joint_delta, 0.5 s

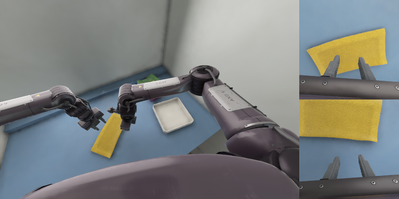R joints 81 8 -100 97 -70 -13 103, 382 86 106, 5 17 -98, 96 -28 0, 44. L joints 97 61 -117 114 -64 -2 5, 407 246 110, 0 -11 -99, 70 -71 8, 44. Torso joints 789. Base. Camera 129 -9 691, 59 -10 -81, -16 -99 0

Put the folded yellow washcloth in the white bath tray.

R453357499385497445614500 L447499517426511562619500 T502 B500500500
